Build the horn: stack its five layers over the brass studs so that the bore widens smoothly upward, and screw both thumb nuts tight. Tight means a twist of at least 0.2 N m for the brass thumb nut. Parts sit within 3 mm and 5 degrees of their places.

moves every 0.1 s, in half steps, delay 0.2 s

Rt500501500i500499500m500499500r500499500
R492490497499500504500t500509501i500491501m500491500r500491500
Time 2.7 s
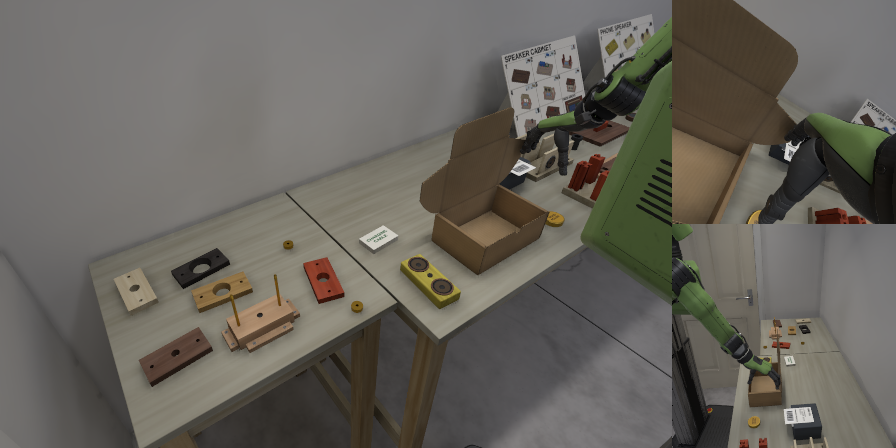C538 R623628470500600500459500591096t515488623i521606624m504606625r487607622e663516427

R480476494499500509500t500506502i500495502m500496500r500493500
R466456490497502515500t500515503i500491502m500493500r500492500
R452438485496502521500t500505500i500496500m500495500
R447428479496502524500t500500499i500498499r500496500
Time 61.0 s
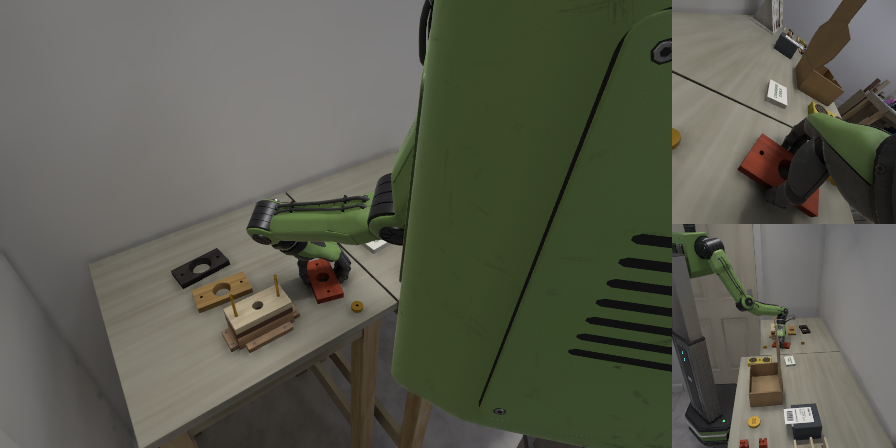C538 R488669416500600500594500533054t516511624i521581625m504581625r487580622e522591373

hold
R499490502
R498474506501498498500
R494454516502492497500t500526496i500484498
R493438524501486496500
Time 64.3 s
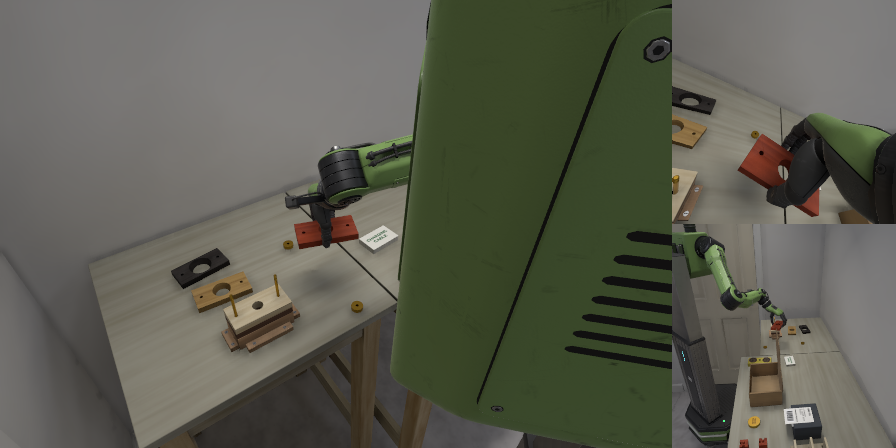C538 R490631411499600505477495597054t515511625i521580626m504581625r487580622e569567392

B497500524
R498498499 B494500541
R497498498 B492500554
B491500563
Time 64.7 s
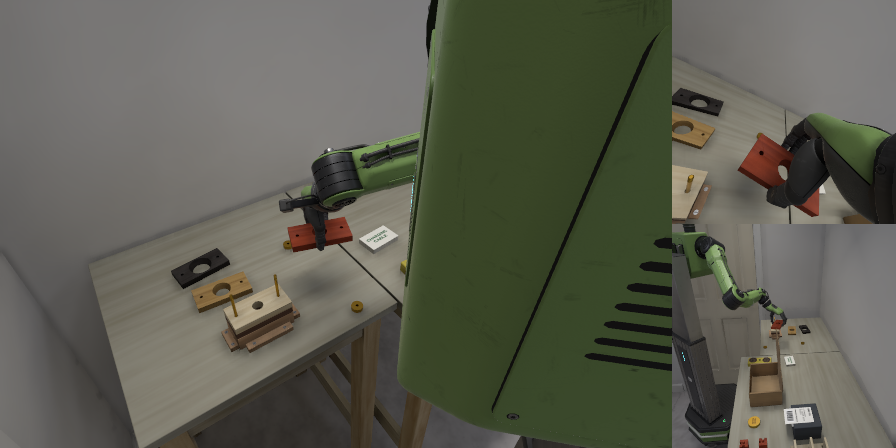C538 R483631407498600505471495595054t515511625i521580626m504581625r487580622e563567393

Rt501524496m500494499r501497500 B491499567
B491499566
B492499559
B494500548
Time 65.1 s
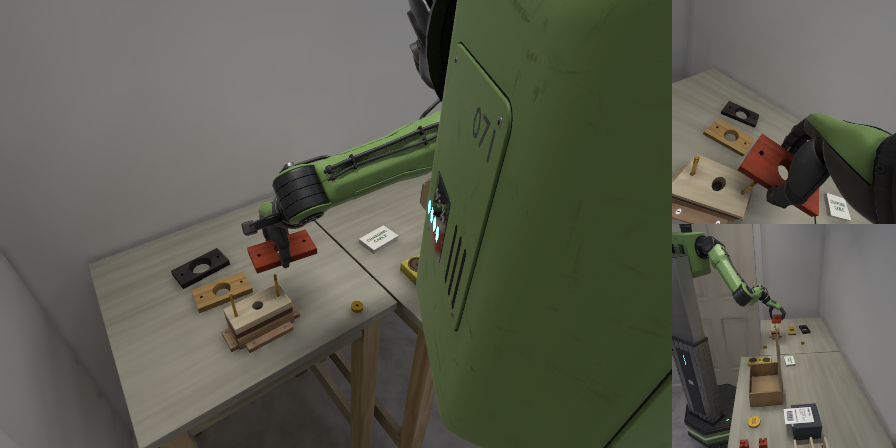C538 R465631392497600504452495588054t515511624i521580626m504581625r488581622e546568395

B495500534
B497500518
R502500501
R503500502
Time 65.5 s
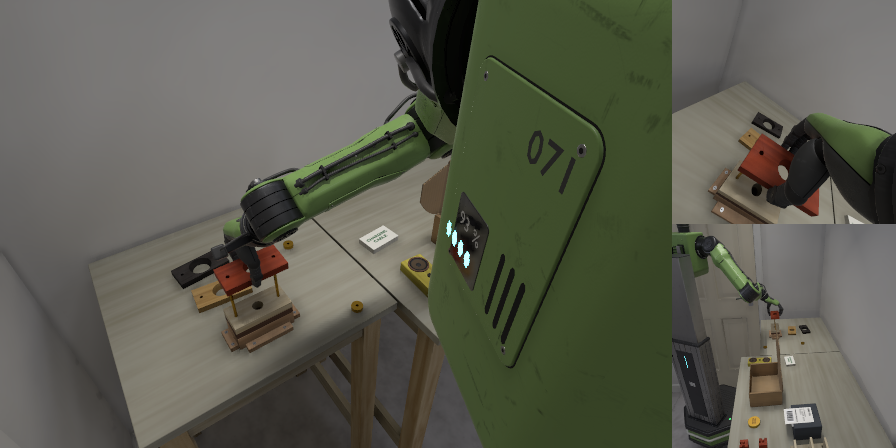C538 R456631383497600504443495582054t515511624i521580626m504581625r488581622e537568395

hold
hold
hold
R500512500497500501500
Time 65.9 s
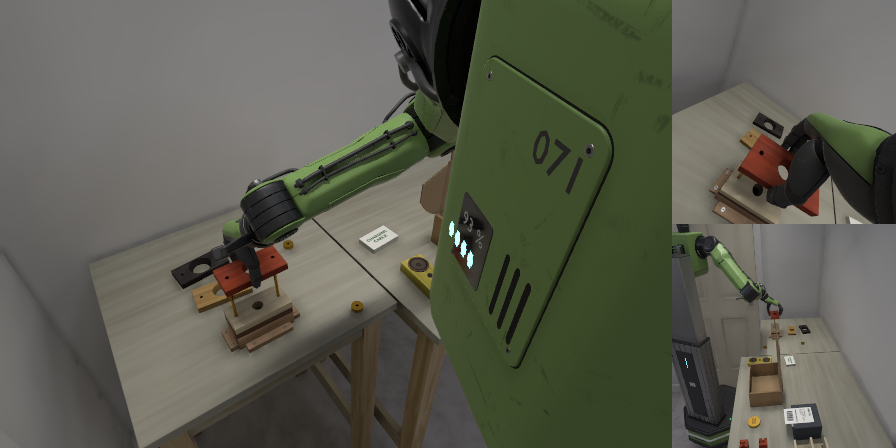C538 R456631384497600504443495582054t515511624i521580626m504581625r488581622e537567395

R500524500496502499500
R500524500496502499500
R500516500
R500508500497500501500
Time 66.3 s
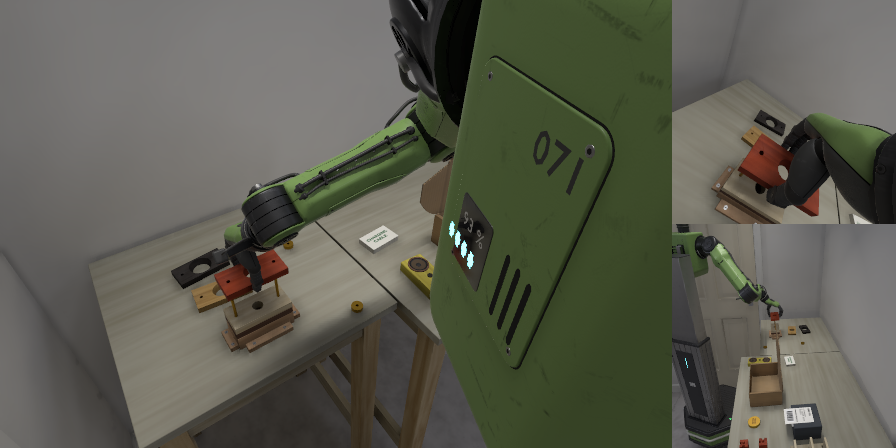C538 R456635384497600502444497583054t515511624i521580626m504581625r488581622e538569393

hold
hold
hold
R499504497499500497500
R498510496
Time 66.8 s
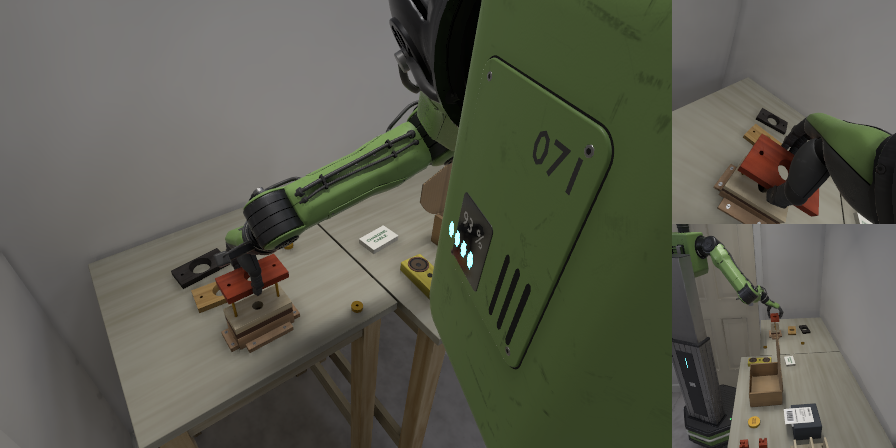C538 R456636384497600501444498583054t515511624i521580626m504581625r488581622e538570393

R497510498499502497500
R498508499
R500506500
R500506500t502525496m500493499
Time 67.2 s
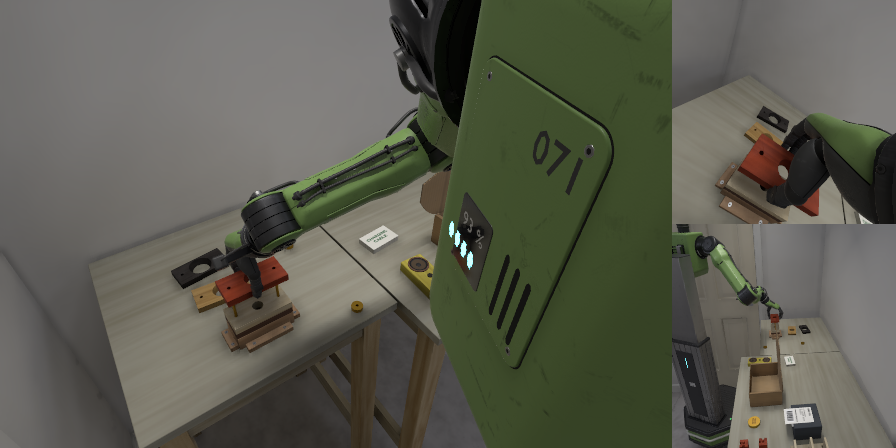C538 R456638383499600500445499583054t515511624i521580626m504581625r488581622e538572390

R500506500500500500500
R500506500
R501504498500500500500
hold
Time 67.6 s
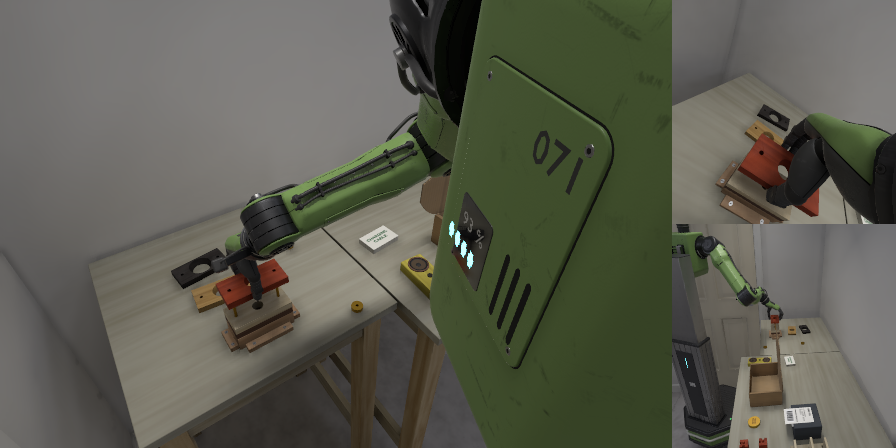C538 R456640384499600500445500583054t515511624i521580626m504581625r488581622e538573390

hold
hold
R500508500e500510500
R500526500e500526500
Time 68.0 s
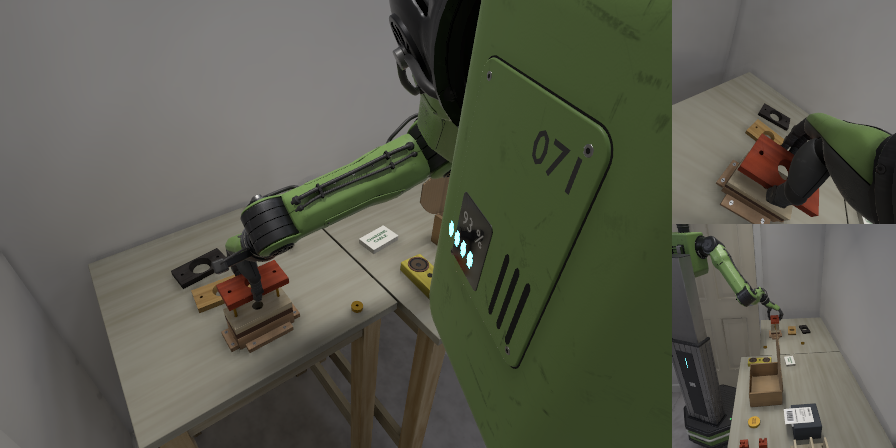C538 R456640383499600500444500583054t515511624i521580626m504581625r488581622e538573390

R501542498500500500500e501540498
R499548497e501546498
R498546499e501546498
R499536497e499540502
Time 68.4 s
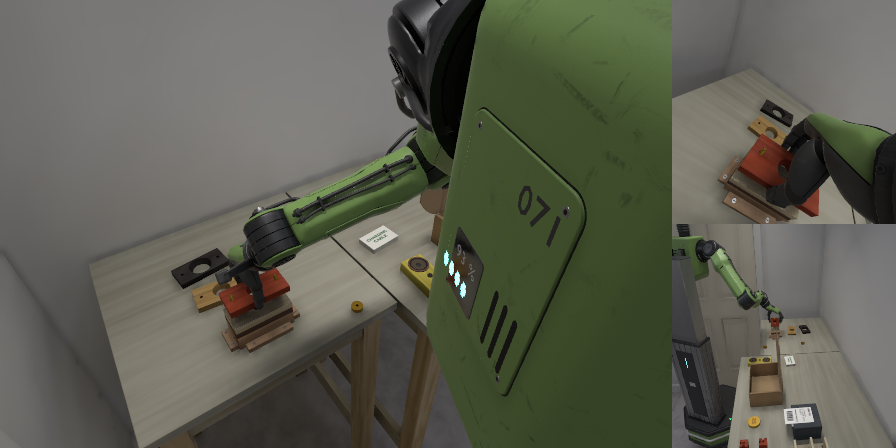C538 R456648384499600499444500583054t516511624i521580626m504581625r488580622e538581389

R501520498e501522503
hold
hold
Rt500519498i500489498m500495499r500498500
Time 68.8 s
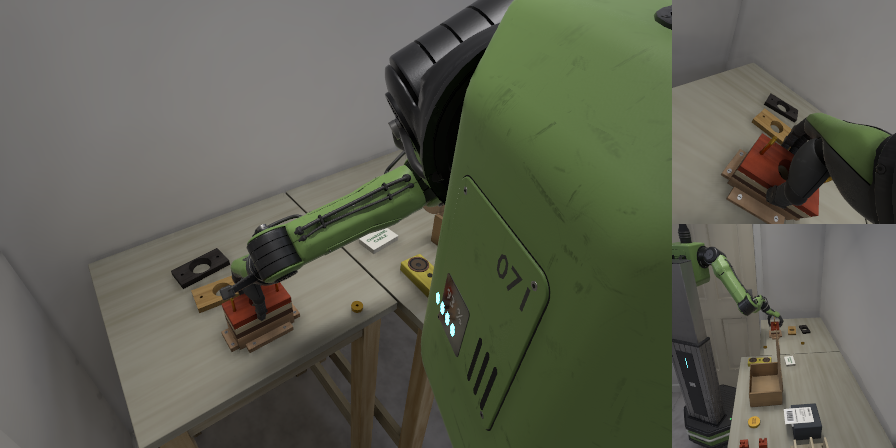C538 R456653383499600500444500583054t515511624i521580626m504581625r488581622e538586390

Rt500506500i500496500m500498500r500499500
Rt500499500i500501500m500501500r500501500
Rt500498500i500502500m500502500r500502500
Rt500497500i500503500m500504500r500504500
Rt500496500i500504500m500504500r500505500
Rt500491500i500511500m500510500r500511500
Rt500493500m500509500
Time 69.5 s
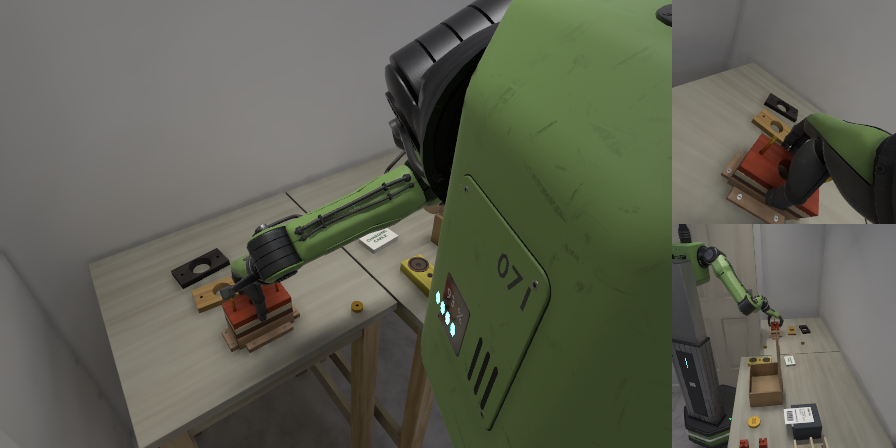C538 R456653383499600500444500583061t515507625i521583626m504584625r488584622e538586390

hold
Rt500499500
hold
hold
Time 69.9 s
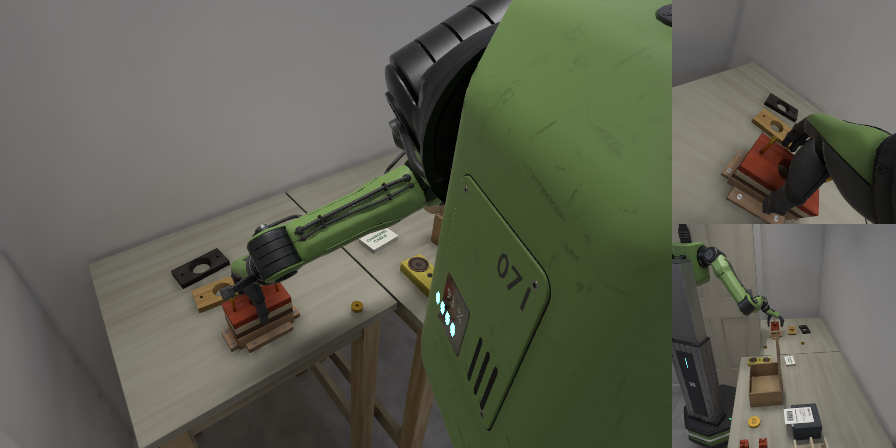C538 R456653383499600500444500583078t515500625i521594626m504593625r488594622e538586390

R498496499
R498482499e500482500
R500464500e500464500
R500454500e501454503
R502452501e501454503
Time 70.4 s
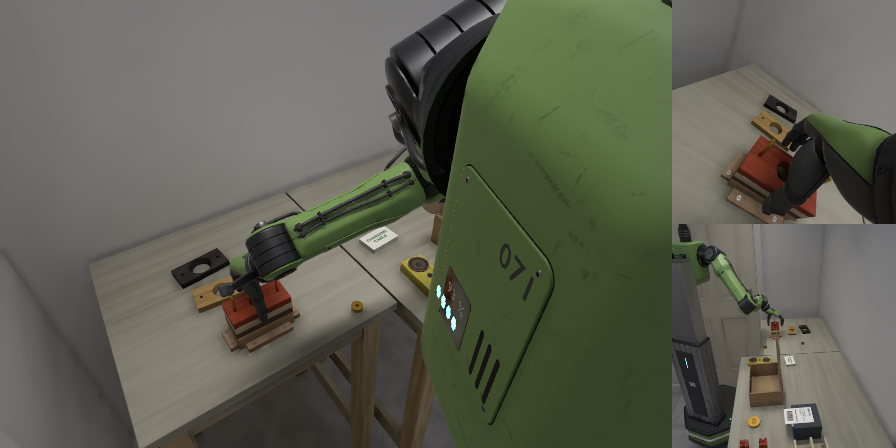C538 R456649383499600500444500583078t515500625i521594626m504593625r488594622e538583390

R500456500e500456500
R500470500e501466498
R500488500e501484498
R500498500
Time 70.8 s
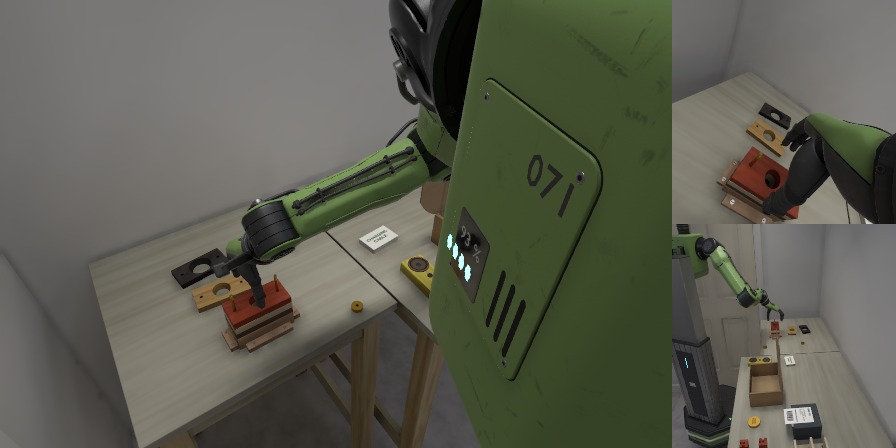C538 R456640383499600500444500583078t515500625i521594626m504593625r488594622e538573390

hold
hold
hold
R490482501503500502500i500501500m500501500r500501500
R478466505506502502500
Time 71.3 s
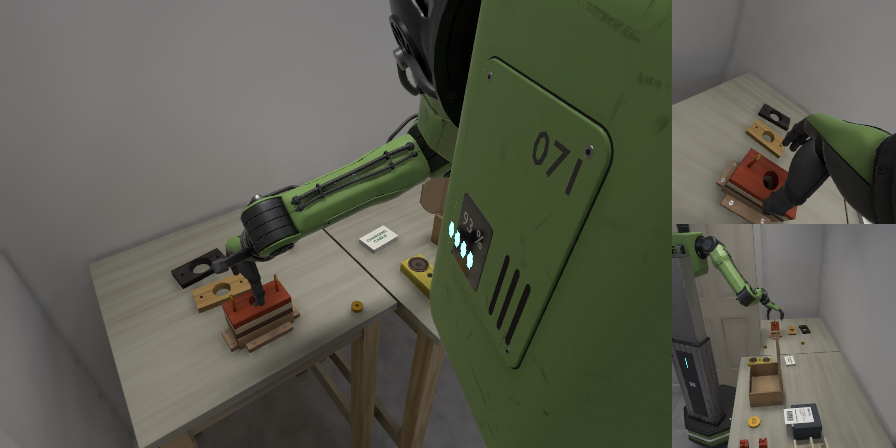C538 R456640383499600500444500583078t515500625i521594626m504593625r488594622e538573390

R461460520511504502500
R444466537512506503500
R435482551511506502500
R436500561508506503500
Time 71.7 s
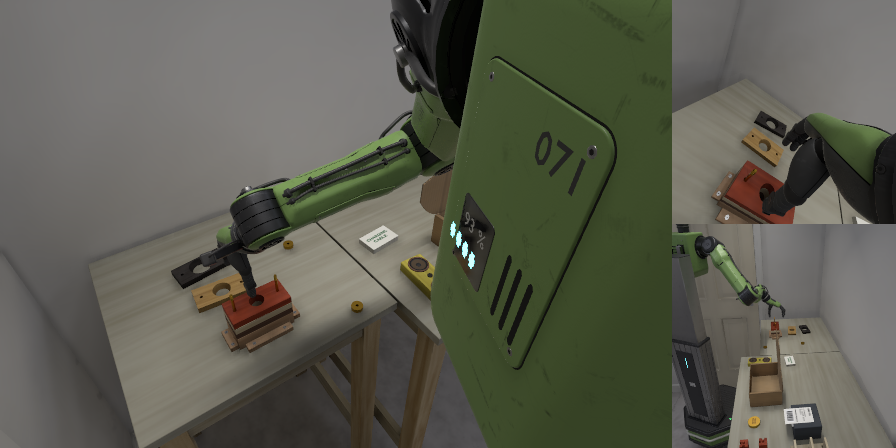C538 R450633387497600506446494584079t515500625i521594626m504594625r488594622e531573391

R444522563503506502500
R453542560500506500500
R465560549497506498500
R476572537494504498500
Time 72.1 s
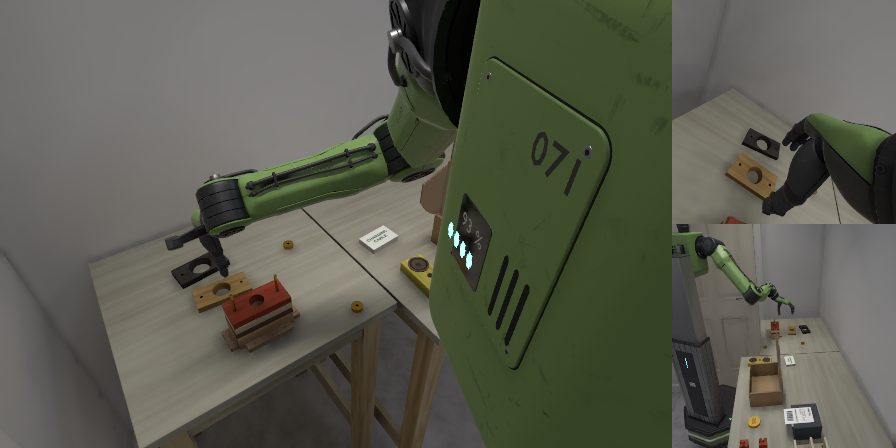C538 R436636400497599510450489586079t515500625i521594626m504594625r488594622e521577388

R487564523493502500500
R498546511494502498500
R502524504
hold
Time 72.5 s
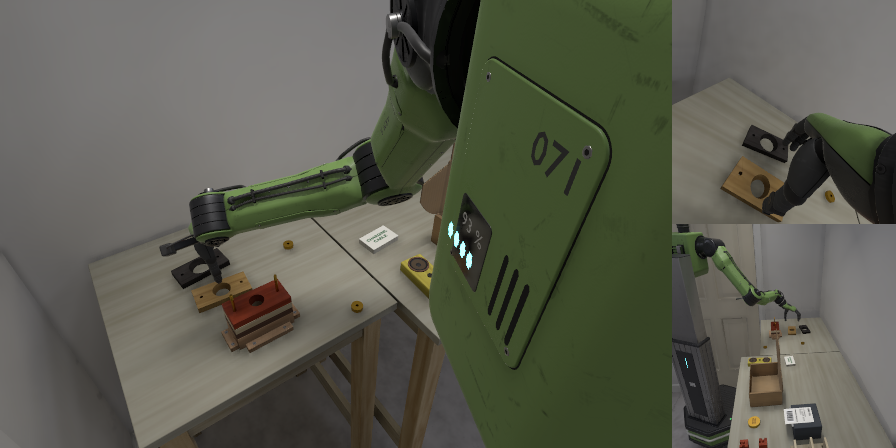C538 R431650406499600505453495588079t515500625i521594626m504594625r488594622e516582381

hold
hold
hold
R500504500
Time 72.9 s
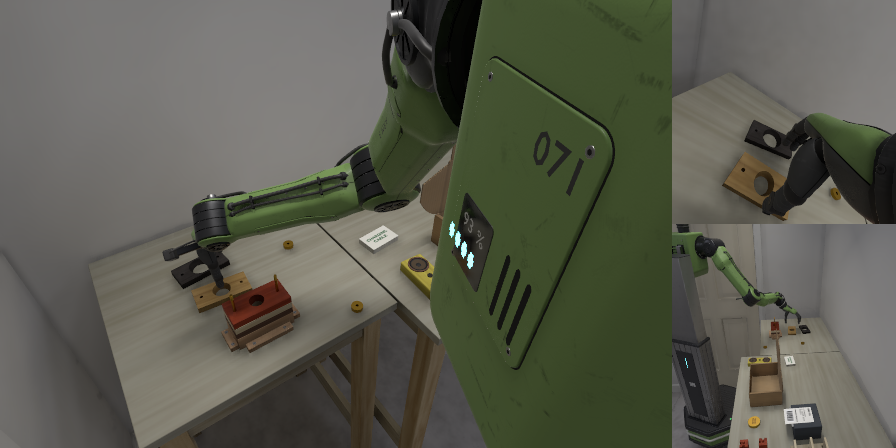C538 R432652406499600505453496588079t515500625i521594626m504594625r488594622e515582381

R500518500e502516501
R500530500e502532501
R500534500e502536501
R500526500e502526501
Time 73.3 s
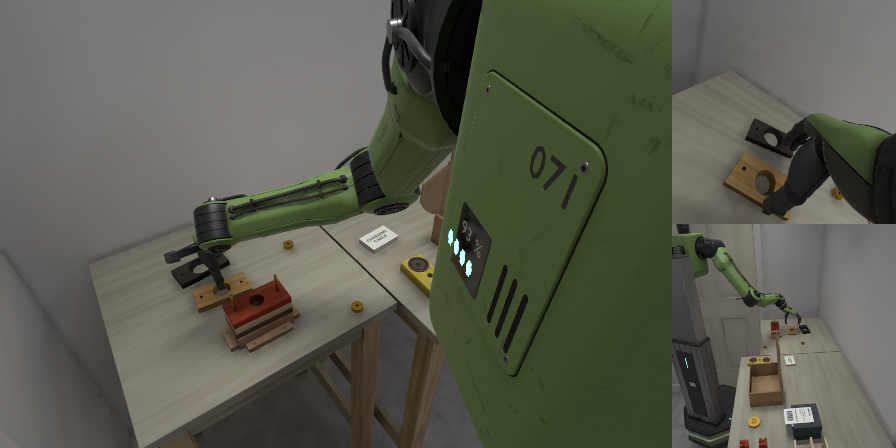C538 R432656407499600505453496588079t515500625i521594626m504594625r488594622e515586381

hold
hold
hold
hold
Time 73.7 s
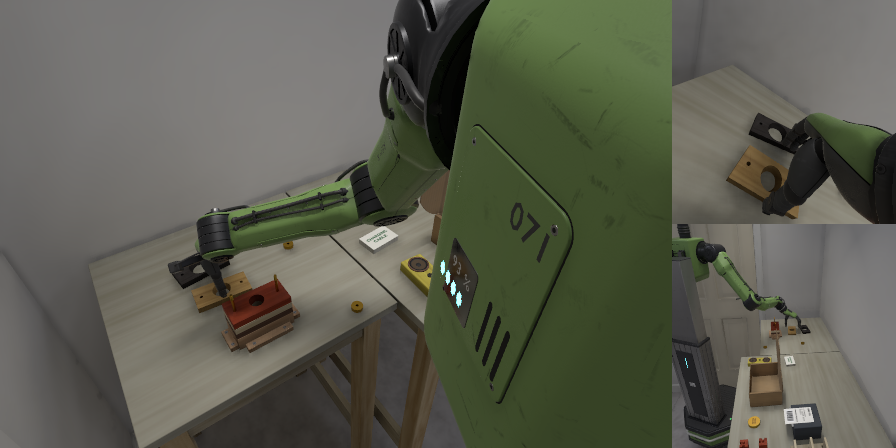C538 R432659407499600505453495588079t515500625i521594626m504594625r488594622e516589381

R500504500m500499500
R500512500497500501500t500501500r500497499
R498522499t500510501i499495501m500497500
R498530499496498499500t500501500i499500500m500499500r500498500
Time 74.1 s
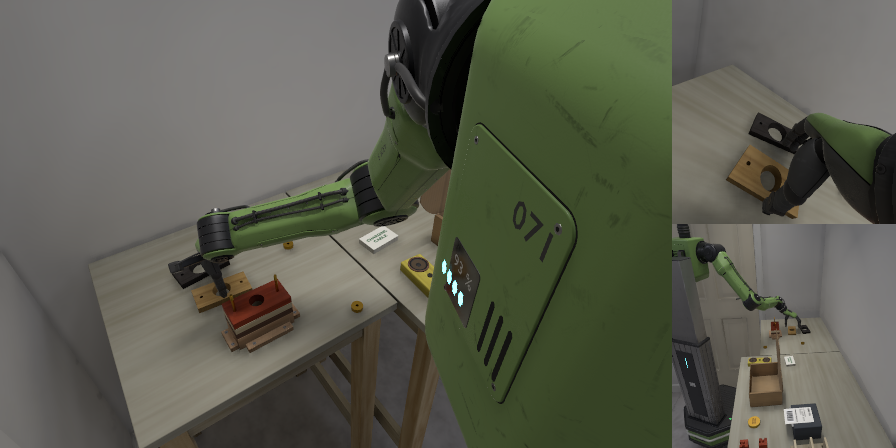C538 R432660407499600504453496588079t515500625i521594626m504594625r488594622e515590381

R500536500496498499500t500509500i500495500m500497500
R502532501t500498499i500500499m500499500
R501524503498500499500t500503500i500499500m500498500
R500516500498500499500t500496500i500501500m500500499
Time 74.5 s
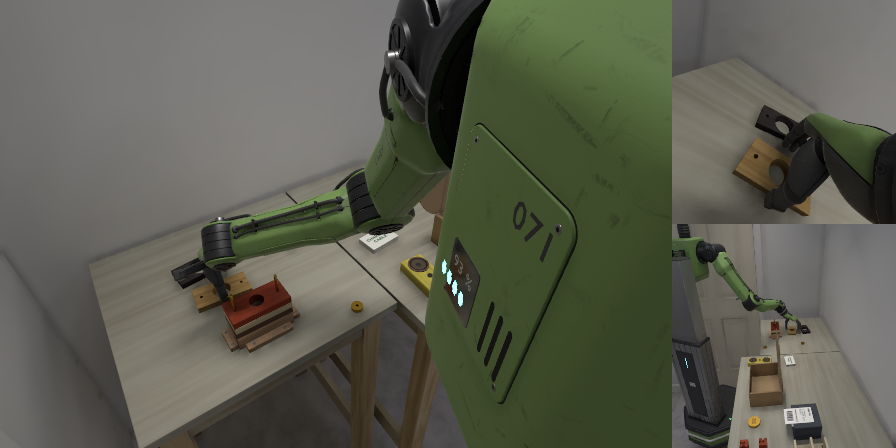C538 R432667406499600501452499588068t515507625i521590626m504591625r488592622e513592378

R500510500t500497500m500500499
R500504500m500501500
Rt500497500m500500501
Rt501505500i500493500m500491501r500492500
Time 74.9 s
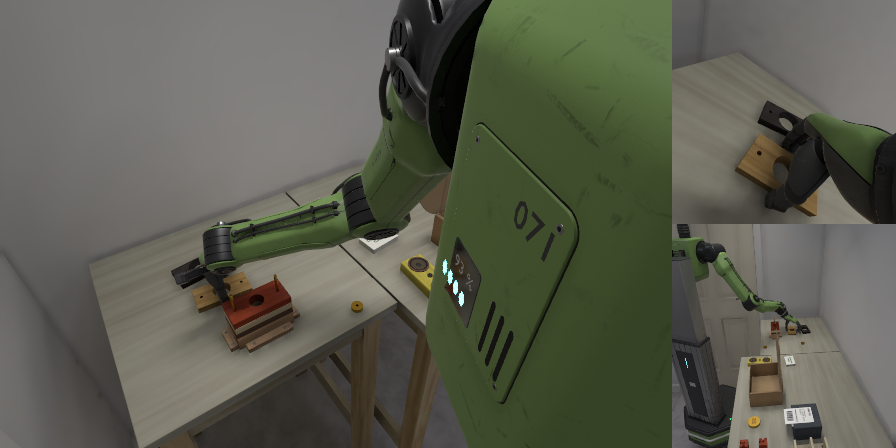C538 R431669406500600500452500588070t514506625i521591626m504591625r488592622e512592376

Rt501509500i500490500m500488501r500489500
Ri500490499m500488500r500489500
Rt501503500i500499500m500499500r500497500
Rt501513499i500495500m500500499r500498500
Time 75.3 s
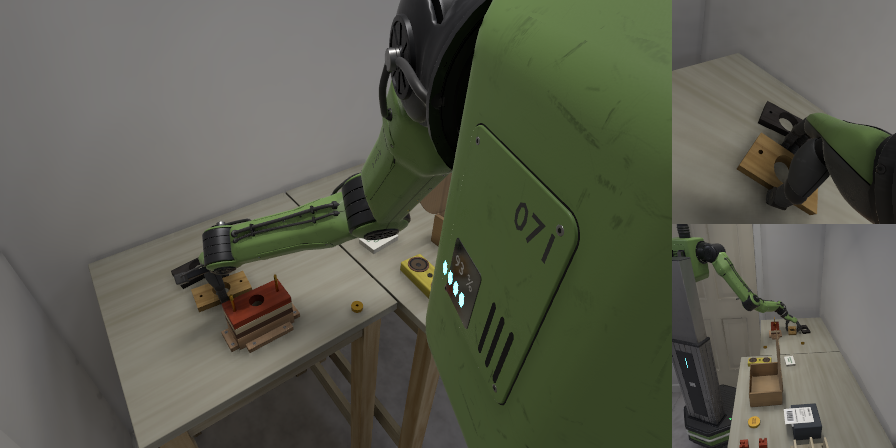C538 R431669407500600500452500588057t515510625i521583626m504583626r488582622e512592377

Rt502523496i500490499m500497499r500497499
Rt502524496i500487499m500494499
Rt502526495i500483498m500491499
Ri500482498m500490499
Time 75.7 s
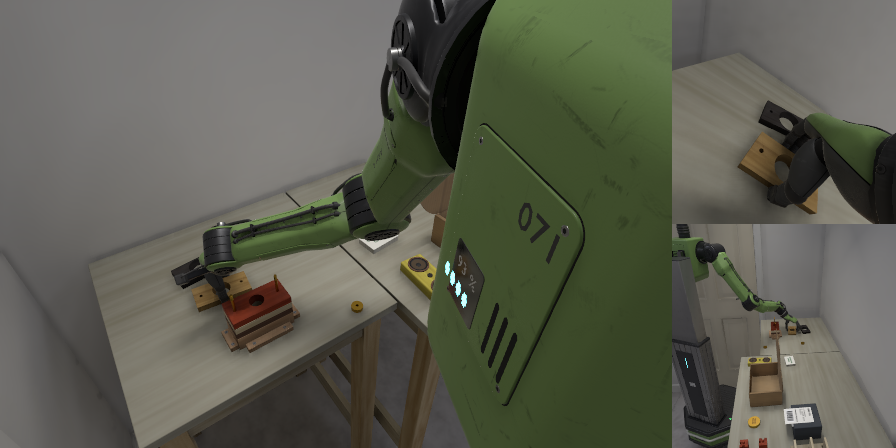C538 R432669406500600500452500588055t515513624i521583625m504583625r488583622e512592376

Rr500496500
Rt501527495i500483498m501492499r500496500
R502500501
R502488501e500484500
R502474501e500470500
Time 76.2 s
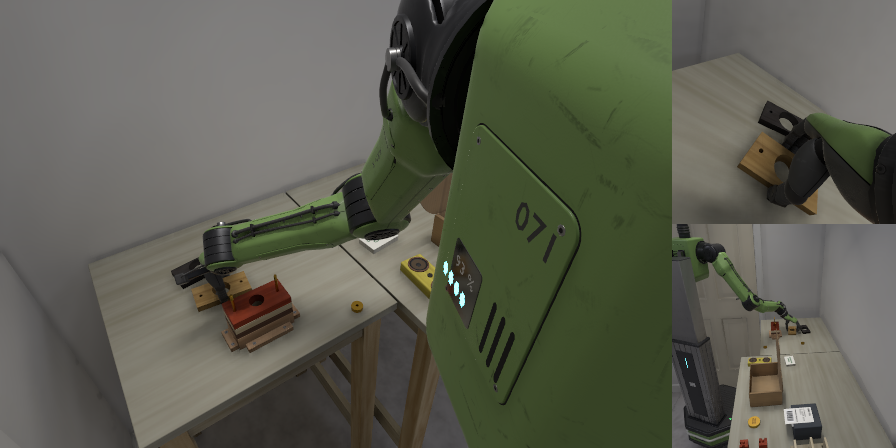C538 R432669406500600500452500588054t515512624i521582625m504582625r488582622e512592377

R500466500e500466500
R501476498e500476500
hold
hold
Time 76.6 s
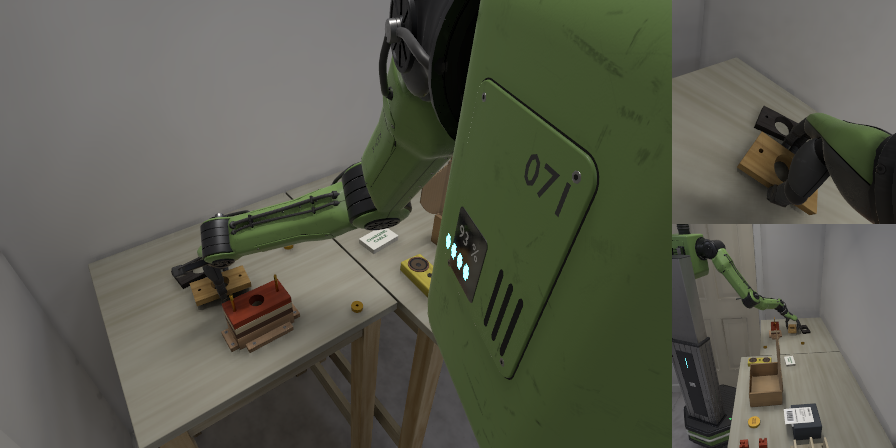C538 R432664407500600500452500588054t515512624i521582626m504582625r488582622e512586377

hold
hold
hold
R502486501502500501500
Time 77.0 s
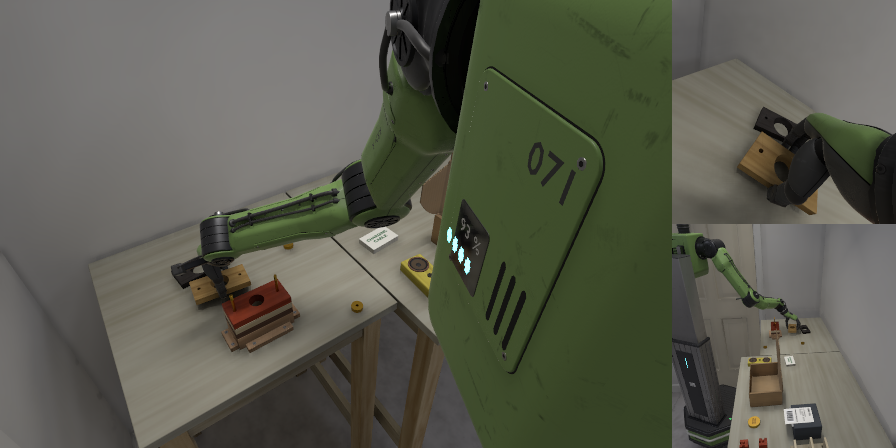C538 R432664407500600500452500588054t515512624i521582626m504582625r488582622e512586377

R499472504503500502500
R498454503506498502500
R499438502508498503500
R506422492509498504500
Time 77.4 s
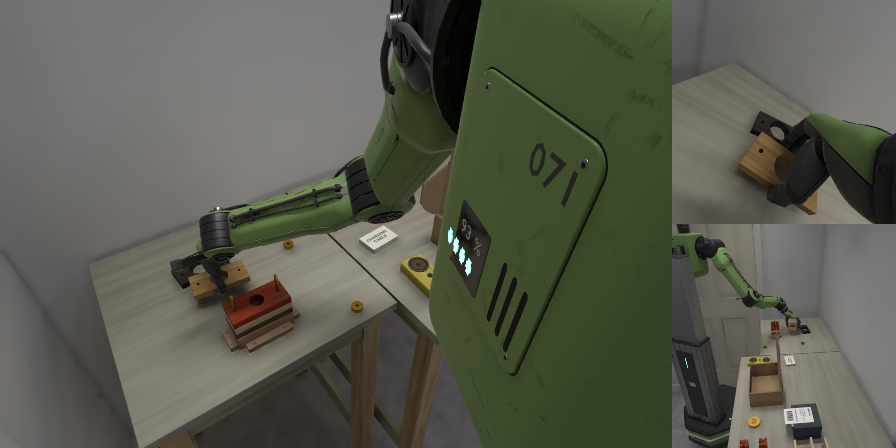C538 R432658407499600503452497588054t515512624i521582626m504582625r488582622e514585379

R514412483511498502500
R525416469511496502500
R537428455506494502500
R551450445502494501500
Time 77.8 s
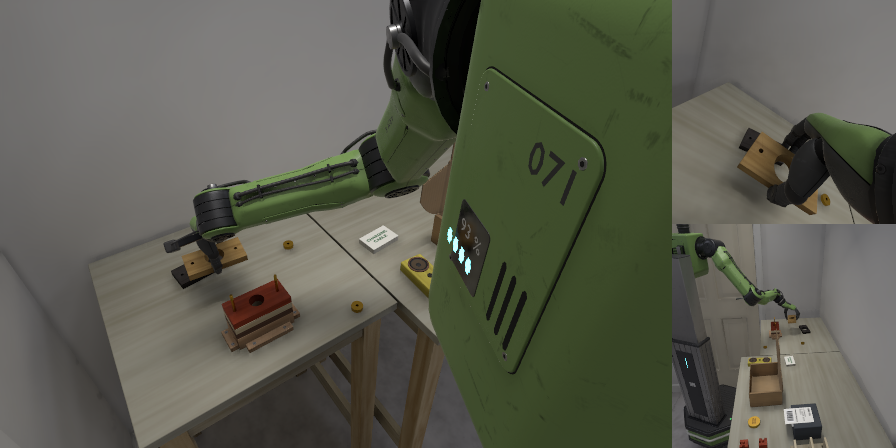C538 R434640404496599511450489586054t515512624i521582626m504582625r488582622e521577388

R561472437496494499500
R569492435492492497500
R569508440489492495500
R557518454489496495500
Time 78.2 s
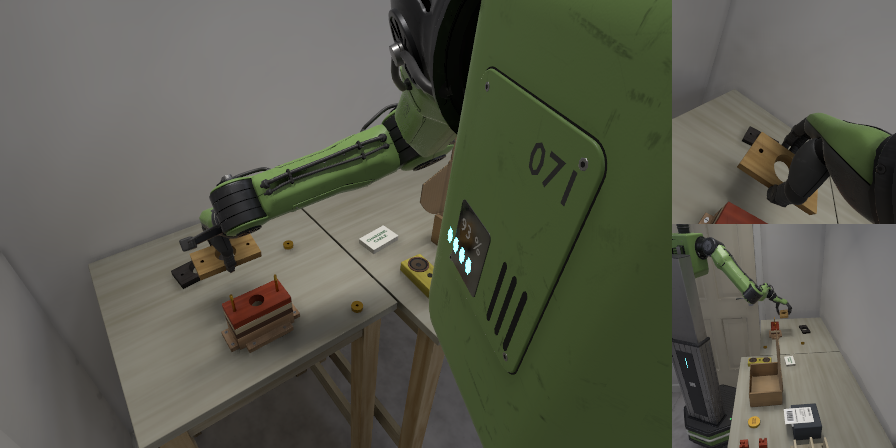C538 R447632391495599509446490583054t515512624i521582626m504582625r488582622e531571394

R541522467492498494500
R522514481495498497500
hold
hold
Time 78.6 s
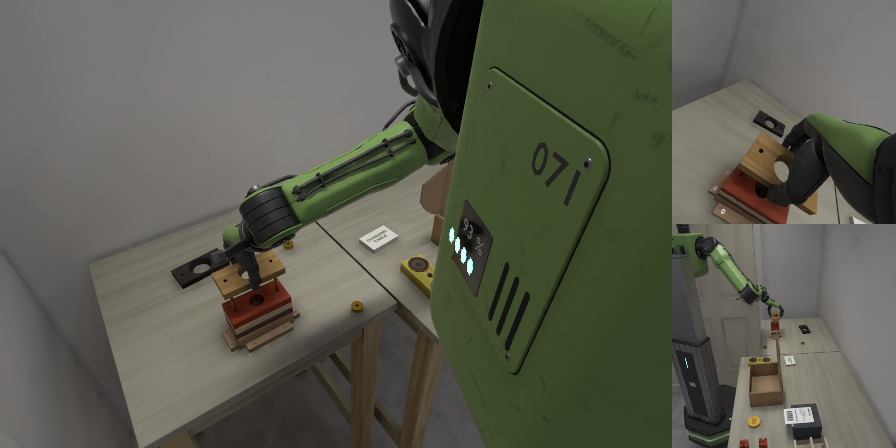C538 R456635384498600503443496582054t515512624i521582626m504582625r488582622e537570394

hold
hold
hold
R501504498498500499500
R502506497t500527495i499484498m500492499r501496500
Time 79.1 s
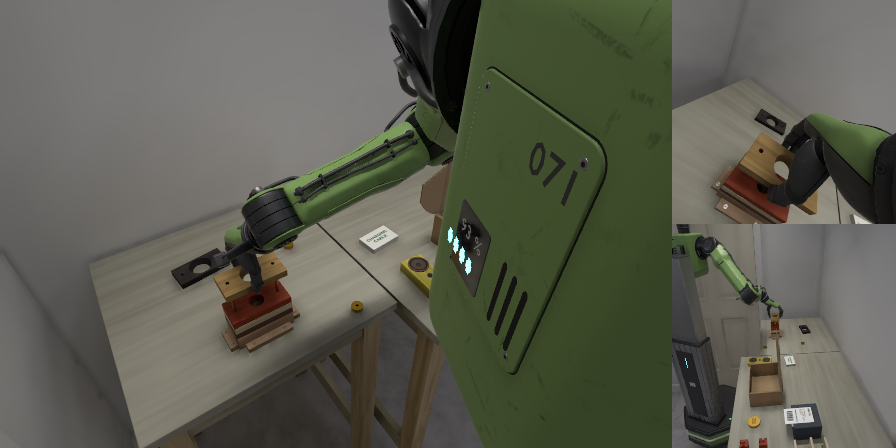C538 R456635384498600503443496582054t515512624i521582626m504582625r488582622e537570393

R502504497
R502502497
R501502498
hold
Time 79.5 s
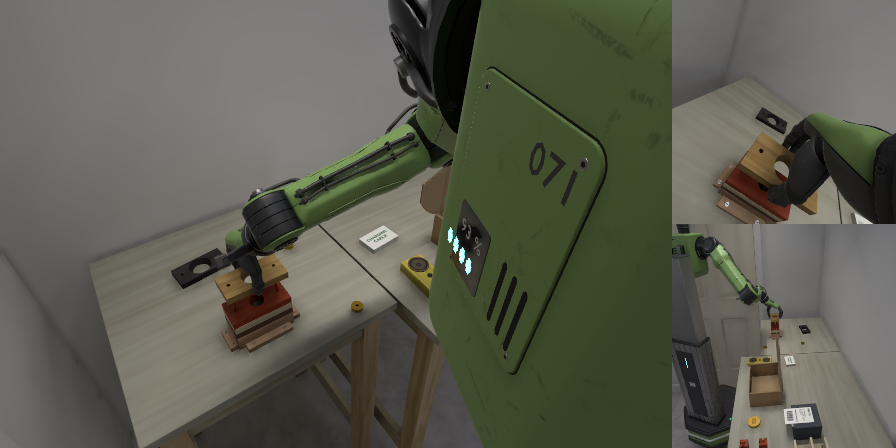C538 R457636383498600502443497582054t515512624i521582625m504582625r488582622e538571393

hold
R498504499499502497500
R498510499
R498510499
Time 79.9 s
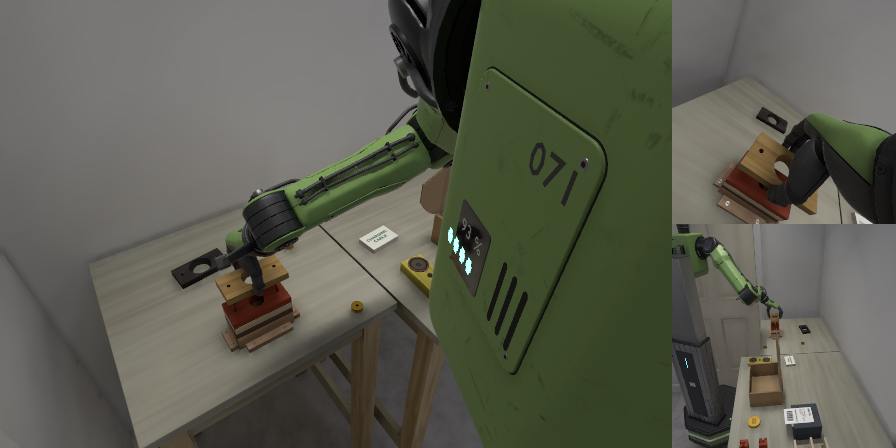C538 R457637383499600502444498583054t515512624i521582625m504582625r488582622e538572392

R500506500
R500506500
R500506500498500499500
R500506500
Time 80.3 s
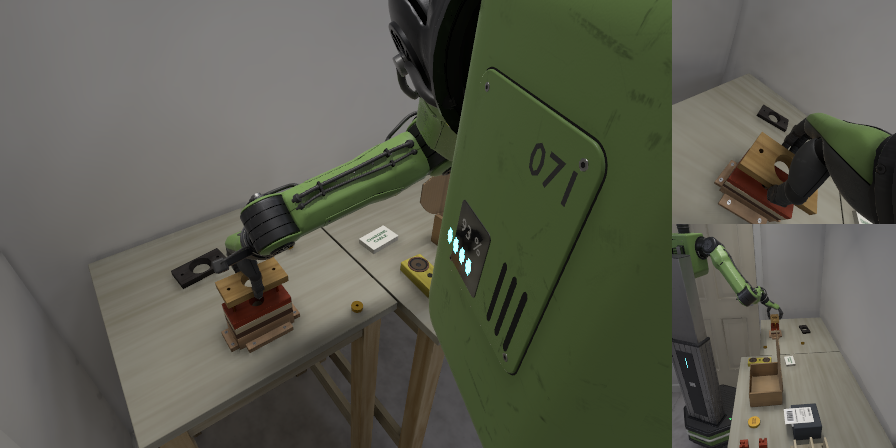C538 R457639383500600501444499583054t515512624i521582625m504582625r488582622e538573391

R500506500
hold
hold
hold
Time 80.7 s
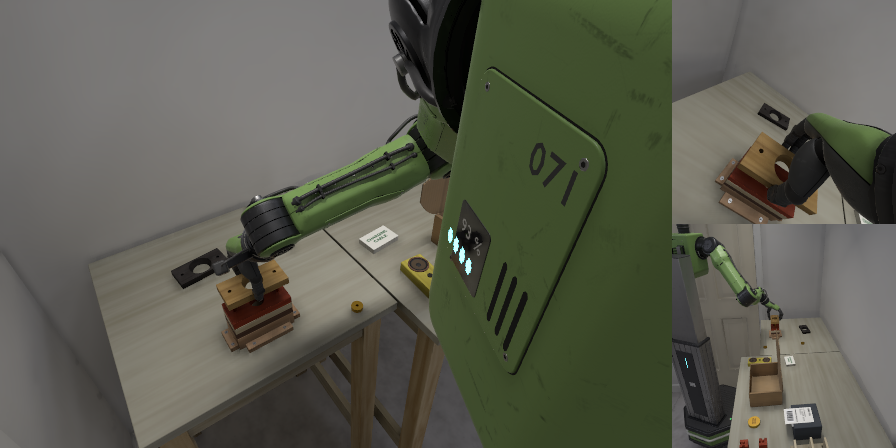C538 R457640383500600501444499583054t515512624i521582625m504582625r488582622e538574390

R500504500
R500518500e500518500
R499534497e500536500
R499542497e500544500
R501538498e500538500
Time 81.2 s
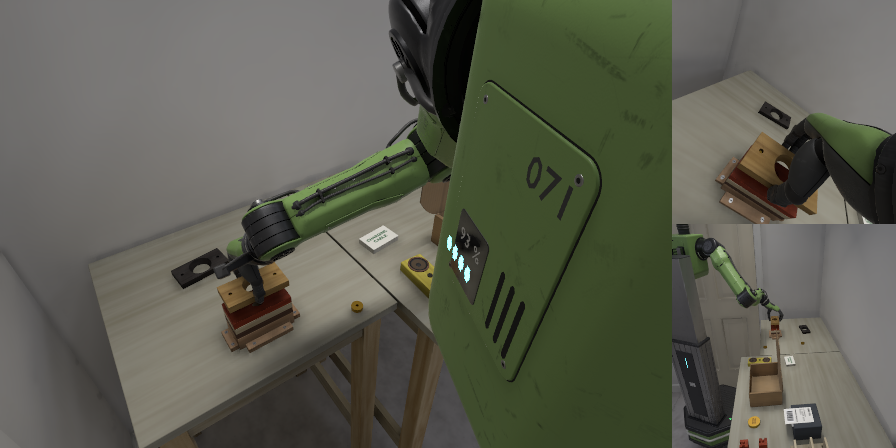C538 R457644383500600501444500583054t515512624i521582625m504582625r488582622e538578390

R500524500e500524500
hold
hold
R500502500
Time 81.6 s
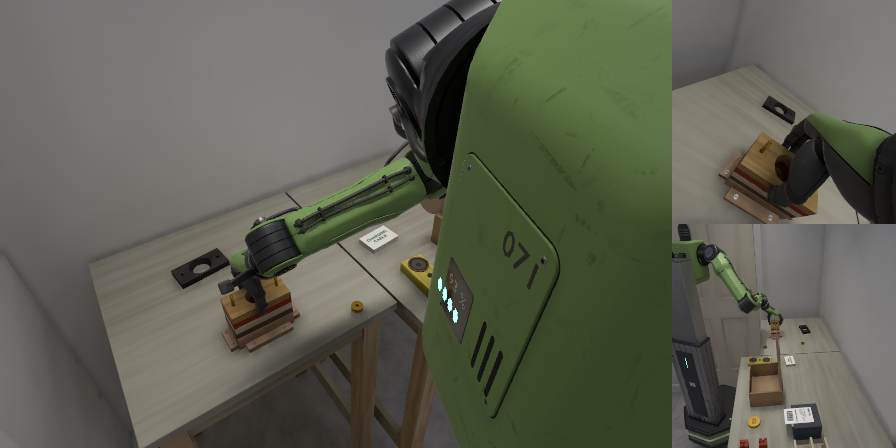C538 R457650383500600501444499583054t514512624i521582625m504582625r488582622e538583390

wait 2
Rt500517498i500490499m500495499r500497500
Rt500503500i500498500m500499500r500499500
Rt500499500i500501500m500501500r500501500
Rt500498500i500502500m500503500r500503500
Rt500497500i500504500m500504500r500504500
Rt500493500i500506500m500506500r500506500
